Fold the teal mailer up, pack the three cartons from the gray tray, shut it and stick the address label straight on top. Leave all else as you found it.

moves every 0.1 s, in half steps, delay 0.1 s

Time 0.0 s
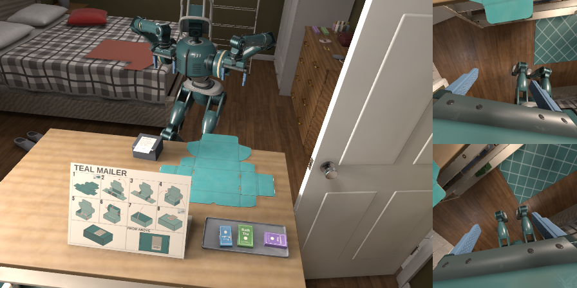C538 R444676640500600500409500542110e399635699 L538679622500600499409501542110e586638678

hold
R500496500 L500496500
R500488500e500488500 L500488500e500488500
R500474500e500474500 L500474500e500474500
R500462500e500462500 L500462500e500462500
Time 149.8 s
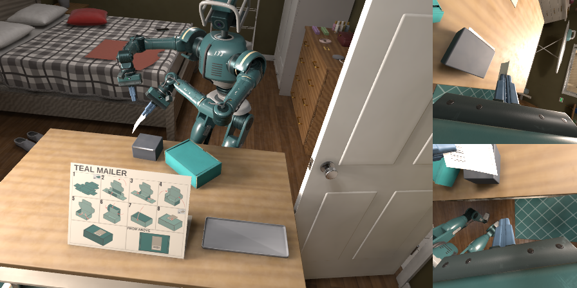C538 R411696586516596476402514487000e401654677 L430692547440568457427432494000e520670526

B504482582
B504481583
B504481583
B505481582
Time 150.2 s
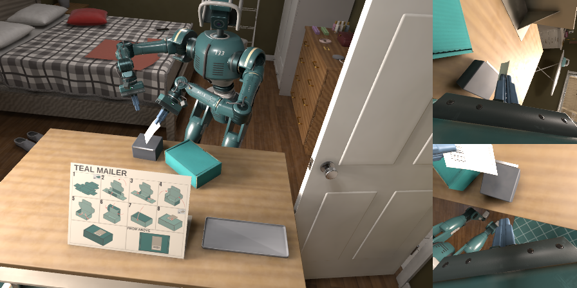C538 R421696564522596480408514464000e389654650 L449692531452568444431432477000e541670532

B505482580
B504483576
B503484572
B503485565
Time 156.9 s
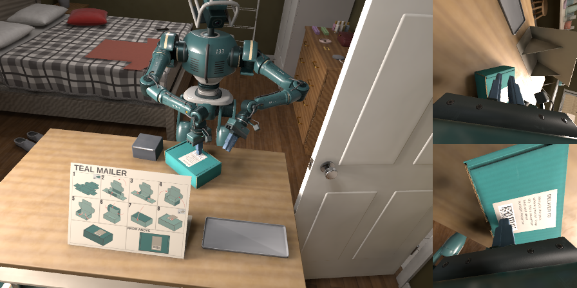C538 R497724522502600502427503431000e436662566 L526702504457567440433431471014e614663576

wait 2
L501502496
hold
R498516499500500500540 L501502498501500498540
R498502499500500500540 L501502498501500498540
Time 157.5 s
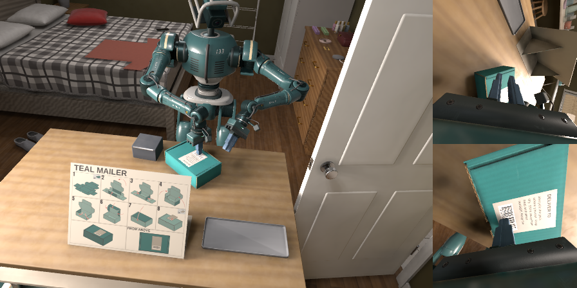C538 R497724522502600502427503431000e436662566 L526702504457567440433432471014e614663576

R496480501502500501540 L499502497500500500540
R484442503500500500540 L499502497500500500533
R475408511498500499540
R458398519498500499534e446450505
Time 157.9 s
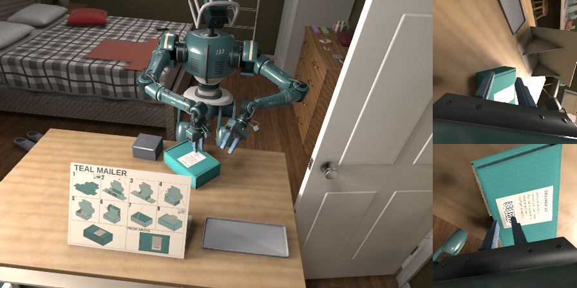C538 R495716523502600502427503431031e434660565 L526703503457568440433432471050e614663576

R447402526499500502500e440446509
R442408529
R444412528499500502500
R455430521499500502500
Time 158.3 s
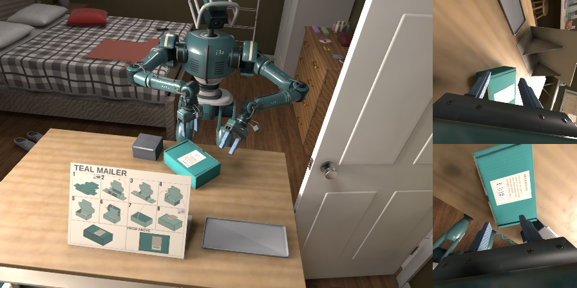C538 R483694529501600500427501431060e419647568 L526702503457568440433432471060e614663576

R470454515
R487478508
hold
hold
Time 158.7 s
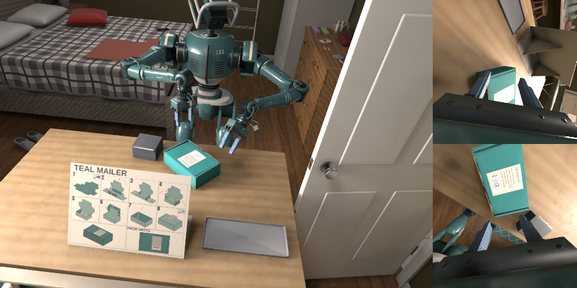C538 R479687531500600500427500431060e415645570 L526702503457568440433432471060e614663576

hold
R500502500
hold
L501500503
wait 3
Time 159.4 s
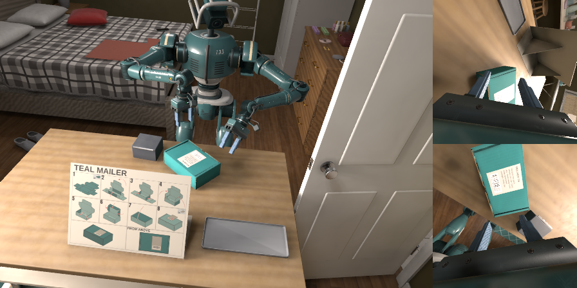C538 R479687531500600500427500431060e416645570 L526702504457568440433432471060e614663576

L500500500
hold
hold
hold
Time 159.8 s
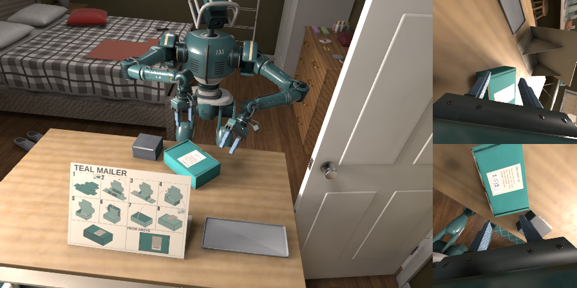C538 R479687531500600500427500431060e416645570 L526702504457568440433432471060e614663576

hold
hold
hold
hold
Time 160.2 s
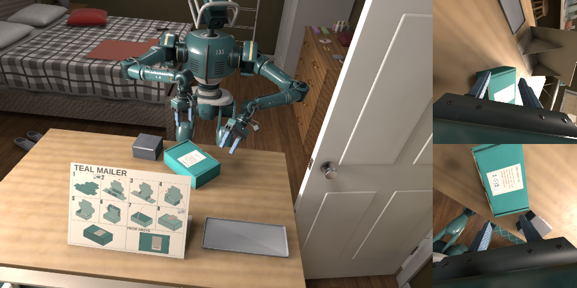C538 R479687531500600500427500431060e416645570 L526702504457568440433432471060e614663576

done
